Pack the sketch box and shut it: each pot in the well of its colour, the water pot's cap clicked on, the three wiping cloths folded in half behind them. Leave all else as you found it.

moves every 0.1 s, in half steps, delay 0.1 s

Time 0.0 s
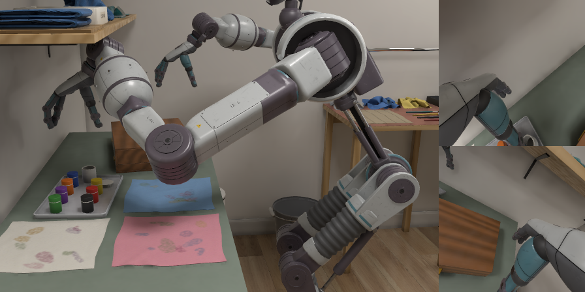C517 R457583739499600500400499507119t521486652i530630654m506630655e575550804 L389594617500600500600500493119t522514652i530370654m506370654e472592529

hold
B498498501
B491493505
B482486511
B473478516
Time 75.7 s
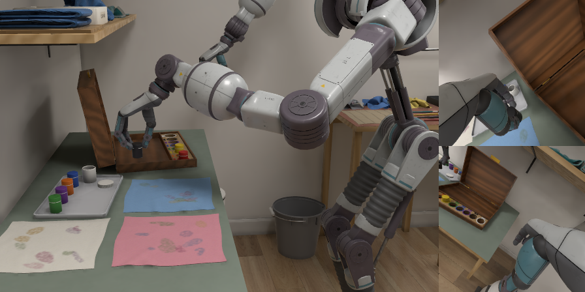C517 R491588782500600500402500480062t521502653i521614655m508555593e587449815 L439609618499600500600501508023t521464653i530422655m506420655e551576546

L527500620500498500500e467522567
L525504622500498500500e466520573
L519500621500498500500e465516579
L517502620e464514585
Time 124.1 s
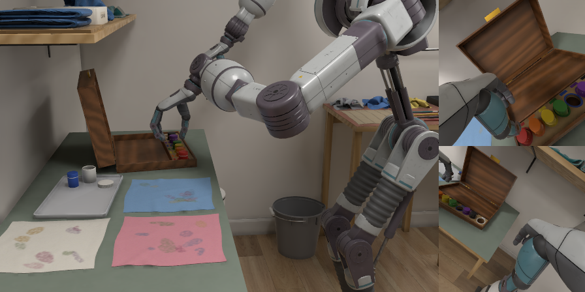C517 R490588782500600500402500480062t521502653i521614655m508555593e587449815 L457613648500600500599500512047t521476654i530408655m506408655e542568550

L437500404e518476452
L434496406500502502500t500501500i499499500m500499500e515474460
L434498408500504500500e511476467
L428498411e506476475
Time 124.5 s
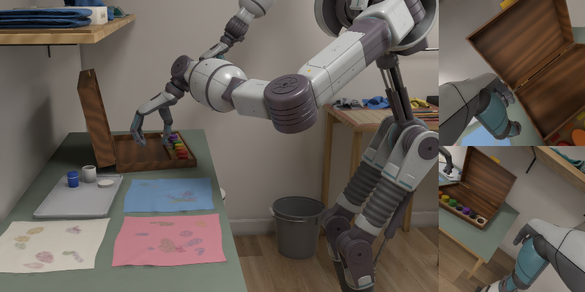C517 R491588782500600500402500480062t521502653i521614655m508555593e587449815 L444613629500600500600500510048t521476654i530408655m506408655e545563541

L421498414502504500500t500501500e498478486
L415500425e490480498
L410500432500504502500e480480509
L404502444500504502500e469482525
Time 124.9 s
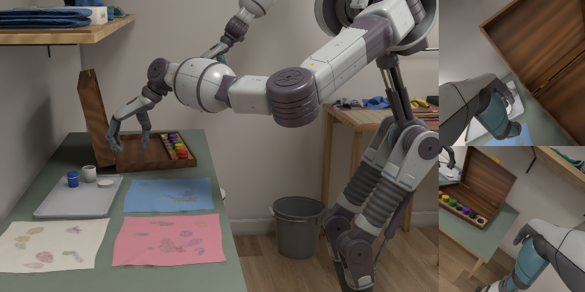C517 R491588782500600500402500481062t521502653i521614655m508555593e587449815 L427613612501600501600499507049t521477654i530407655m506407655e543558541

L398500453500504502500e461482540
L392500464500504502500e450480555
L391504472500504502500e444480568
L398514479500504502500e445484578
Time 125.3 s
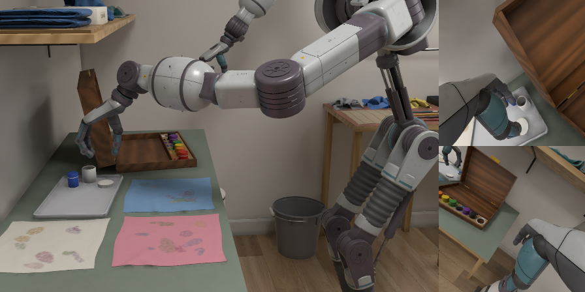C517 R491588782500600500402500481062t521502653i521614655m508555593e587449815 L406613603501600501600499504049t521477654i530407655m506407655e533554551

L408520483499504504500e450484579
L441532490
L472542495
L494546499
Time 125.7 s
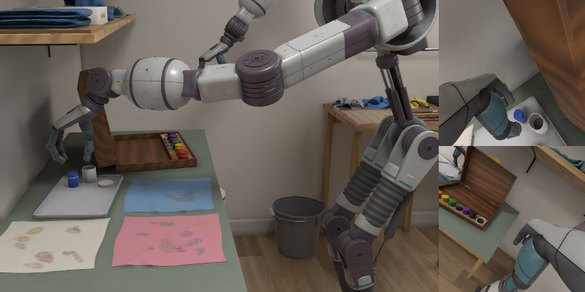C517 R490588782500600500402500481062t521502653i521614655m508555593e587449815 L391618599501600501600499502050t521477654i530407655m506407655e525552564

L500542502
L502538500
L500530502
L498520502
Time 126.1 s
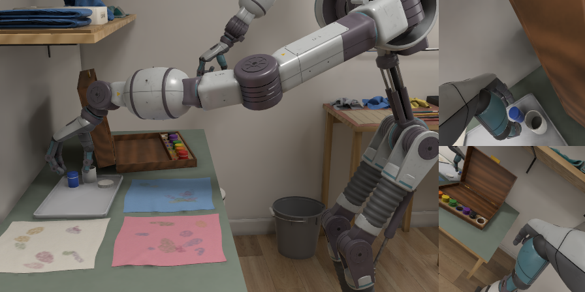C517 R491588782500600500402500480062t521502653i521614655m508555593e587449815 L390626599500600501600500502050t521477654i530407655m506407655e526556566

L500514502
hold
hold
hold
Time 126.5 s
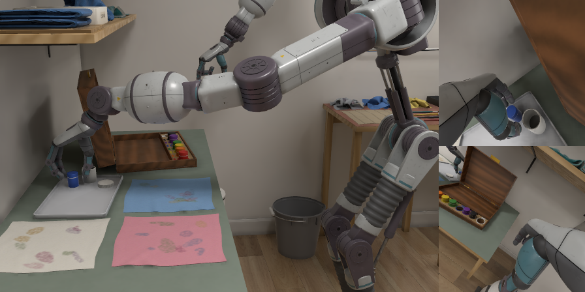C517 R491588782500600500402500480062t521502653i521614655m508555593e587449815 L390628599500600501600500502050t521477654i530407655m506407655e526556567

L500502500t500497500i500504500m500502500
Lt500494500i500507500m500505500
Li500508500m500505500
Lt500495500i500508500m500505500
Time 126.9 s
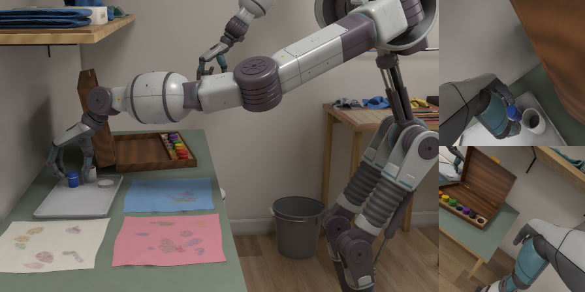C517 R491588782500600500402500480062t521502653i521614655m508555593e587449815 L390629599500600501600500502040t521472654i529414655m506411655e526556567

Lt500495500i500508500m500505500
Lt500495500i500508500m500505500
Lt500495500i500508500m500506500
Lt500498500i500505499m500506500
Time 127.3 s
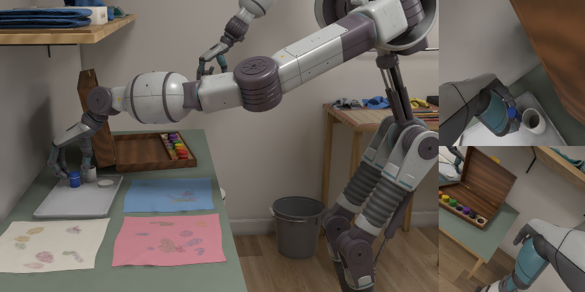C517 R491588782500600500402500480062t521502653i521614655m508555593e587449815 L390629599500600501600500502028t521468654i530422656m506417655e526556567

Lt500500499i500502499m500506500
Lm500506500
Lm500506499
Lm500502500
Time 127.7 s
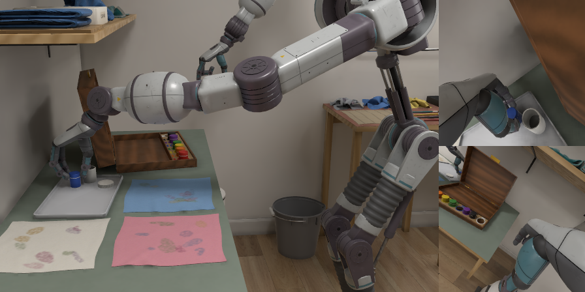C517 R491588782500600500402500480062t521502653i521614655m508555593e587449815 L390629599500600501600500502026t521470653i530423655m506424655e526556567

Lt500494499i500504499m500500499
Lt501489498i500507498m500501499
hold
Lm500503499
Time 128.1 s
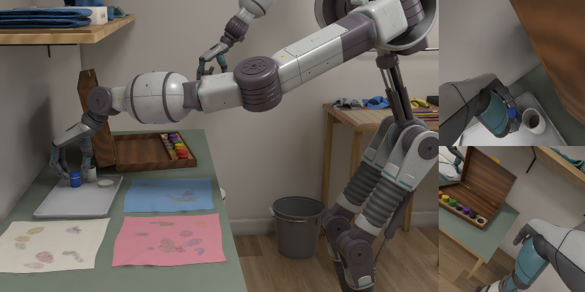C517 R491588782500600500402500480062t521502653i521614655m508555593e587449815 L390629599500600501600500502024t522468653i530424655m506424655e526556567

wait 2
L500494500t500491499
L500486500
L500472500
L500460500
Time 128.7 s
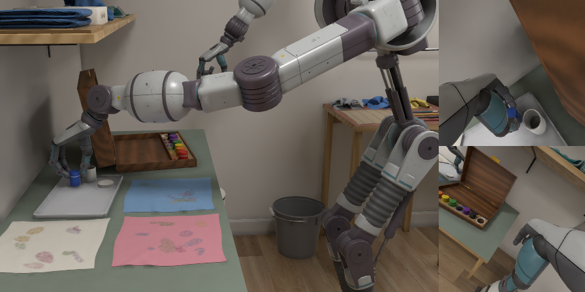C517 R490588782500600500402500480062t521502653i521614655m508555593e587449815 L390626599500600501600500502024t521468653i530424655m506424655e526556566

L500446500
L504438501t501490498i500507498
L525438506e511478457
L551446512500498498500m500504499e527488437
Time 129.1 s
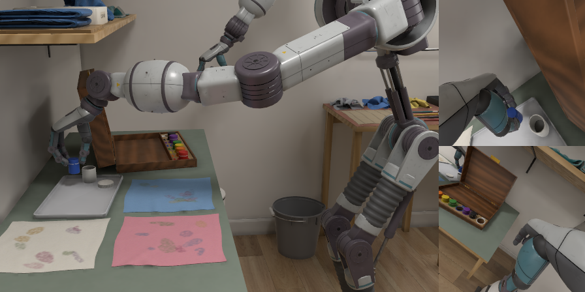C517 R490588782500600500402500480062t521502653i521614655m508555593e587449815 L392614600499600500600501502023t521468653i530424655m506424655e527552561

L582466518t501489498i499508498e543504424
L606486524500496498500t501488497m500504498e556518420
L614494531500494498500e558520429
L613496543i500508497e550520443
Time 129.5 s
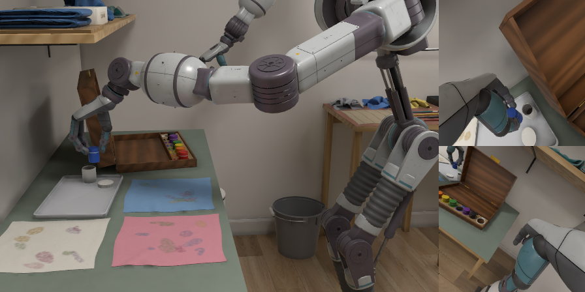C517 R491588782500600500402500480062t521502653i521614655m508555593e587449815 L411609604499600500600501505023t521467653i529424655m505424654e537554545

L604498558500496498500e536518463
L595502574500496498500e523520484
L580500590500496498500e505520507
L571502601501496496500e492520525
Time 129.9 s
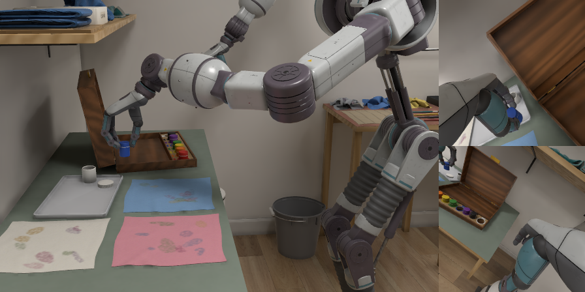C517 R491588782500600500402500480062t521502653i521614655m508555593e587449815 L430609618499600500600501508023t521468653i530424655m505424654e543558541

L559504609e481522541
L549504611500498498500e473520552
L542504616e470522562
L538504616498498498500e467520567
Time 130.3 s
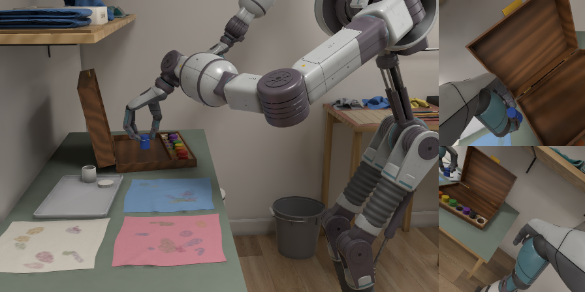C517 R491588782500600500402500481062t521502653i521614655m508555593e587449815 L441609640500600501600500510023t521468653i530424655m505424654e538563550

L538504616498498498500e466520573
L538504616e469518576
L538502616500498500500e471518580
L536502615500496500500e472516585
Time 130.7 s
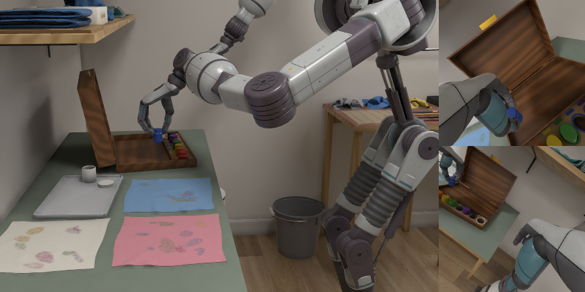C517 R490588782500600500402500480062t521502653i521614655m508555593e587448815 L448610664500600500599500511023t521468653i530424655m505424654e532566565

L538506616e473518587
L536504613500498500500e477514589
L534512603e484514583
L528522588500498500500e492516574
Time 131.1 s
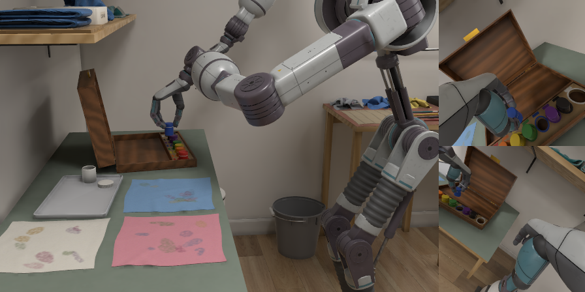C517 R490588782500600500402500481062t521502653i521614655m508555593e587448815 L456611687500600500599500513023t521468653i530424655m505424654e527570583

L518534554e498518546
L508540524
L500538500
L500528498
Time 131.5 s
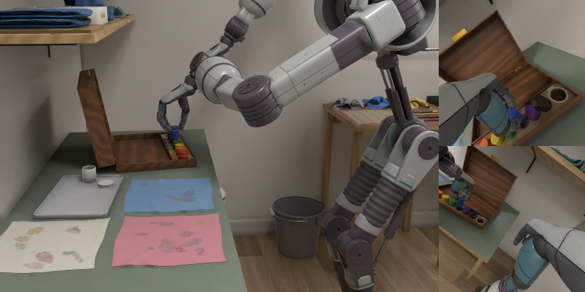C517 R490588782500600500402500480062t521502653i521614655m508555593e587449815 L458618694501600500599499514023t521468653i530424655m505424654e527573590

L500520498
L500514500
hold
hold
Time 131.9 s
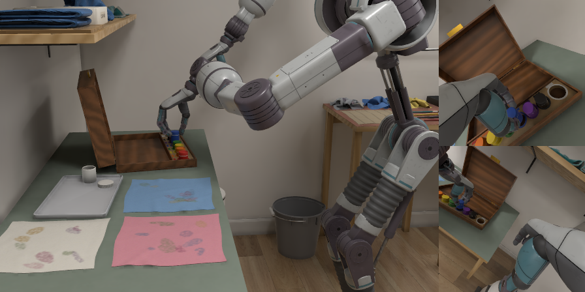C517 R491588782500600500402500480062t521502653i521614655m508555593e587449815 L458622694501600500599499514023t521468653i530424655m505424654e528575590

hold
L500500500
L500502500
L502504502500500502500
L502508502
L502512500
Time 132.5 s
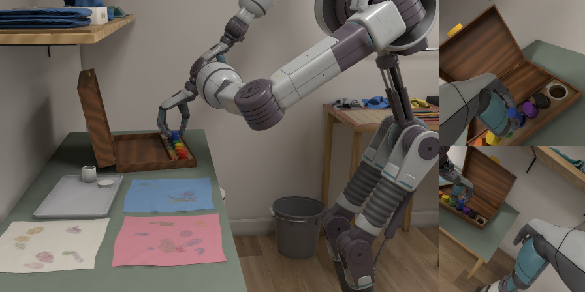C517 R491588782500600500402500480062t521502653i521614655m508555593e587449815 L458622694500600500599500514023t521468653i530424655m505424654e529575590

L500512500
L500512500
L500512500
L500512500
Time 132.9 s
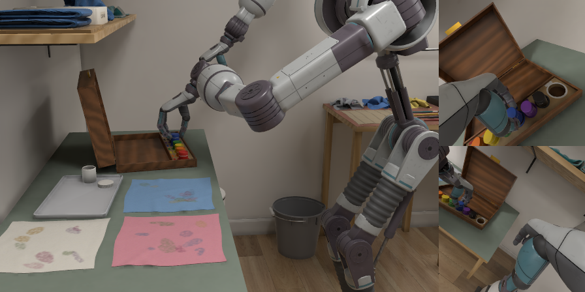C517 R491588782500600500402500480062t521502653i521614655m508555593e587449815 L458625694500600500599500514023t521468653i530424655m505424654e529576590

L500512500
L500512500
L500512500
L500510500e500498500
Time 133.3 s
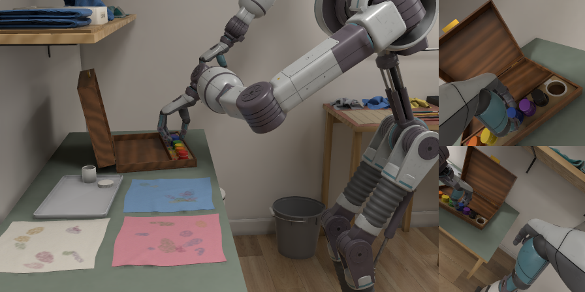C517 R491588782500600500402500480062t521502653i521614655m508555593e587449815 L458627694500600500599500513023t521468653i530424655m505424654e530577590

L500510500e500498500
L500508500
hold
L500500500
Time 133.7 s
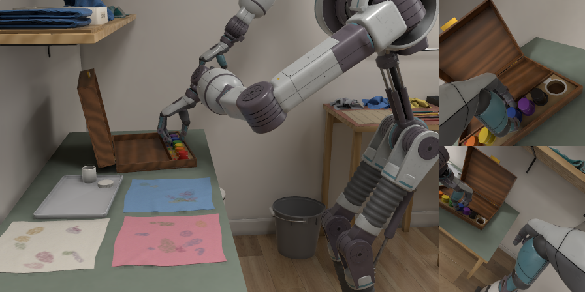C517 R491588782500600500402500480062t521502653i521614655m508555593e587449815 L458628694500600500599500514023t521467653i530424654m505424654e530577590

hold
hold
R500498500
hold
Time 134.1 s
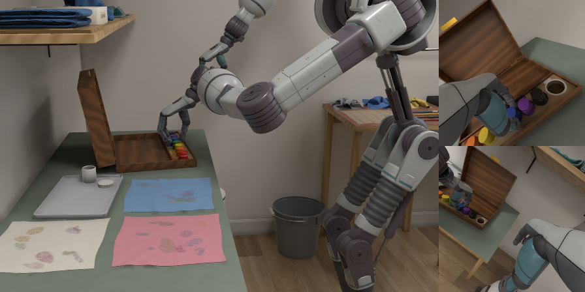C517 R491588782500600500402500480062t521502653i521614655m508555593e587449815 L458628694500600500599500513023t521467653i530424654m505424654e530577590

hold
Lt500493499i500505499m500502500
Lt500499500i500501500m500501500
Lt500501500i500499500m500499500
hold
Lt500501500i500499500m500499500
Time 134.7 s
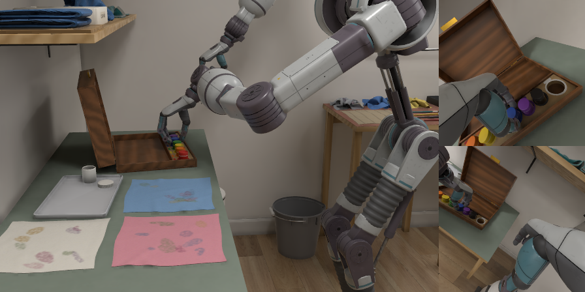C517 R491588782500600500402500480062t521502653i521614655m508555593e587448815 L458628694500600500599500514027t521469653i530422655m505422655e530577590

Li500499500m500499500
Lt500504500i500496500m500495500
Lt500508500i500488500m500489500
Lt500509500i500487500m500488500
Lt501505500i500491500
Lt501501500
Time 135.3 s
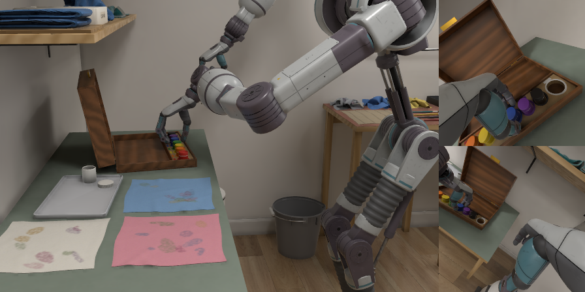C517 R491588782500600500402500480062t521502653i521614655m508555593e587448815 L458628694500600500599500514046t521477653i530410655m505411655e530577590

Lt500498500
Lt500498500
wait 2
L500494500
L500488500
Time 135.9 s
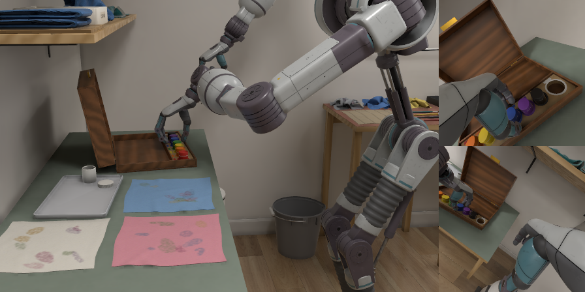C517 R491588782500600500402500480062t521502653i521614655m508555593e587448815 L458628694500600500599500514046t521476653i530409655m505409655e530577590

L500474500
L500464498
L499450496
L496446485t500501500i500499500m501499500e488476486
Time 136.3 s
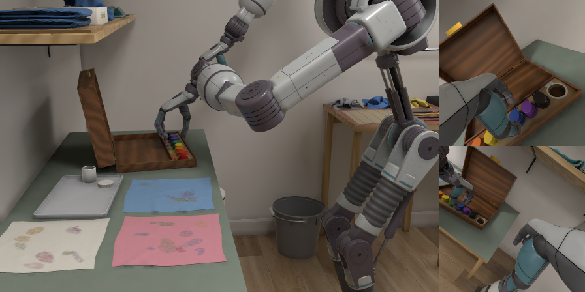C517 R491588782500600500402500480062t521502653i521614655m508555593e587448815 L458621693500600500599500513046t521476653i530409655m505409655e529575589

L487452457e492472462
L474464423i500499500m500498500e501476435
L468484397i500499500e513484419
L465494391500502500500t500501500e520486414
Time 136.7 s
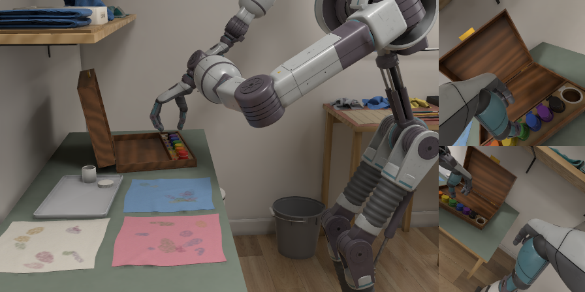C517 R491588782500600500402500480062t521502653i521614655m508555593e587449815 L454614680500600500599500513049t521477653i530408655m506407655e529570578

L463496391t500502500i500498500m500499500e522482416
L465498391500502500500t500501500i500499500e526482419
L465498393500502498500t500502500i500498500m500498500e527482421
L465498391500504498500t500501500m500499500e528482426
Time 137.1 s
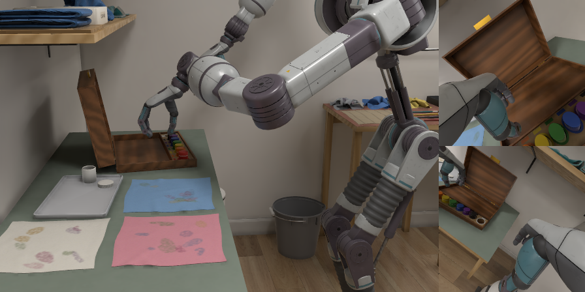C517 R491588782500600500402500480062t521502653i521614655m508555593e587448815 L447613658500600500599500512051t521478653i530406655m506406655e534567562

L463498391t500502500i500498500m500498500e528482430
L463498391t500501500i500499500m500499500e529480434
L463498391500502500500t500502500i500498500m500498500e529480438
L461498392i500499500m500499500e528480444
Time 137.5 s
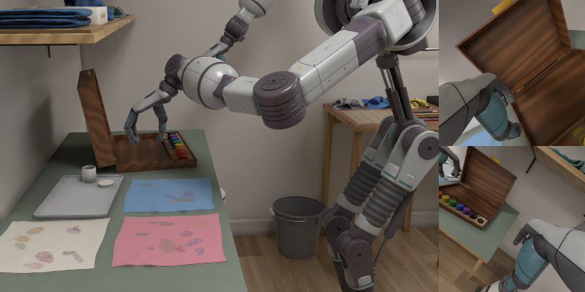C517 R491588782500600500402500480062t521502653i521614655m508555593e587448815 L439613636500600500600500510055t521479653i530404655m506404655e540563548

L454500397500502500500t500503500i500498500m500498500e522480453
L445498402e514478466
L430500411500504500500e503478484
L417500427500506502500e487480504
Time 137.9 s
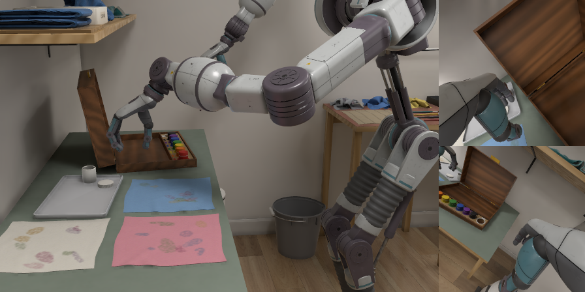C517 R491588782500600500402500480062t521502653i521614655m508555593e587448815 L428613615501600500600499508059t521482653i530403655m506402655e542558541

L402502455502506502500e467482531
L396508481500506500500e452486555
L395512499500506502500e444488572
L406520505500504502500e449492575
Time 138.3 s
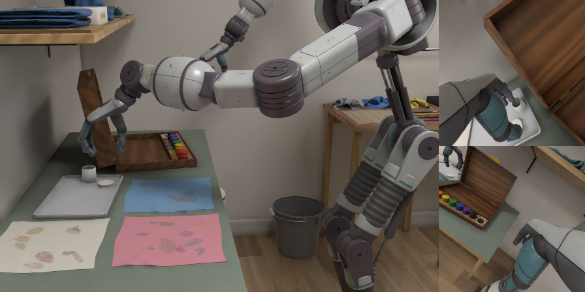C517 R491588782500600500402500481062t521502653i521614655m508555593e587448815 L408614609501600500600499503059t521482653i530403655m506402655e533555551

L439534504e468502558
L471540503
L493546503
L500544502
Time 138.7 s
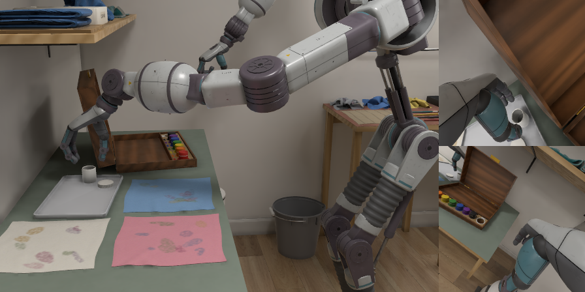C517 R491588782500600500402500480062t521502653i521614655m508555593e587448815 L399621609501600500600499503059t521482653i530402655m506402655e529556560

L501538504500502502500
L500530502
L500522500
L500514500
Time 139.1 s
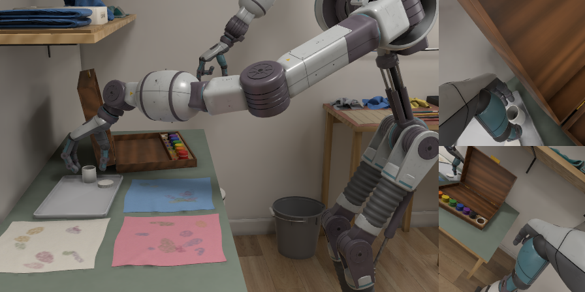C517 R491588782500600500402500480062t521502653i521614655m508555593e587448815 L399628610500600500600500502059t521482653i530402655m506402655e530559562

hold
hold
hold
Lt500496500i500504500m500504500
Lt500494500i500505500m500505500
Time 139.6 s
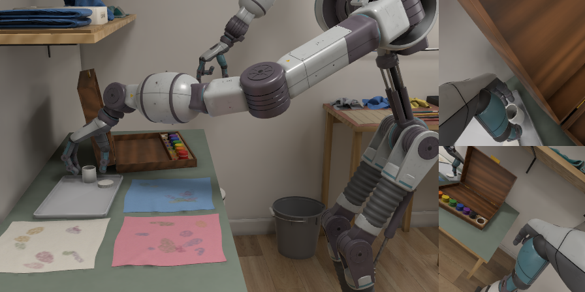C517 R491588782500600500402500480062t521502653i521614655m508555593e587448815 L399628610500600500600500502058t521482653i530403655m506403655e530559562

Li500505500m500505500
Lt500495500i500506500m500505500
Lt500496500i500506500m500505500
Lt500496500i500506500m500505500
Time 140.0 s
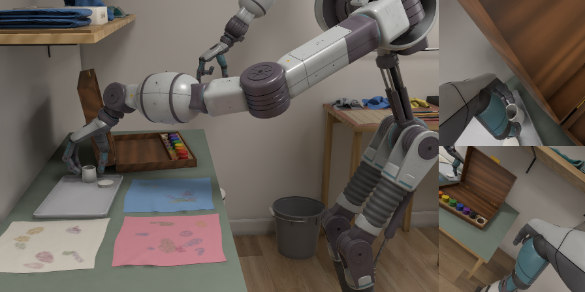C517 R491588782500600500402500480062t521502653i521614655m508555593e587448815 L399628610500600500600500502044t521475653i530411655m506410655e530559562

Lt500496500i500506500m500505500
Lt500496500i500506500m500505500
Lt500495500i500506500m500506500
Lt500501500i500501500m500506500
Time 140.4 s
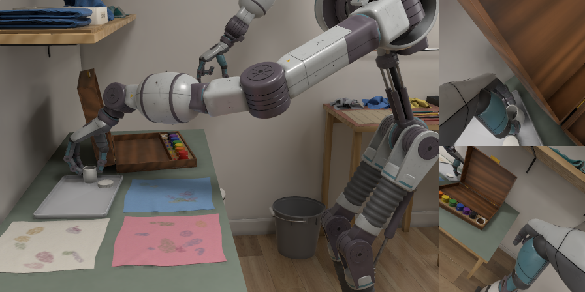C517 R491588782500600500402500480062t521502653i521614655m508555593e587448815 L399628610500600500600500502036t521472654i530416655m506416655e530559562

Lt500501500m500506500
Lt501494499i499505499m500501499
Lt501488498i499508498
Lt500490498i500506499
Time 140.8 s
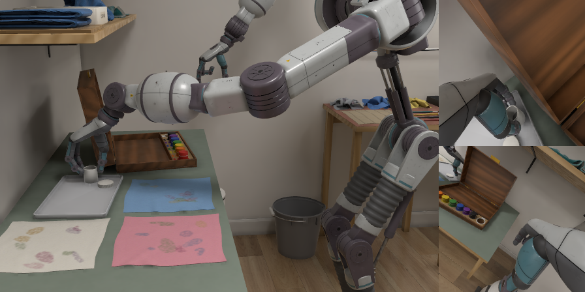C517 R491588782500600500402500480062t521502653i521614655m508555593e587448815 L399628610500600500600500502035t521473654i530417655m505418655e530559562

Lt500490498m500501499
Li500507498m500502499
hold
hold
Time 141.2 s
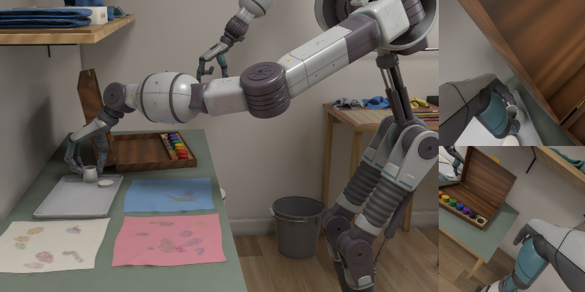C517 R491588782500600500402500480062t521502653i521614655m508555593e587448815 L399628610500600500600500502034t521472653i530417655m505417654e530559562

L500496500t501490498
L500488500
L500474500i499508498m501503499
L500462500
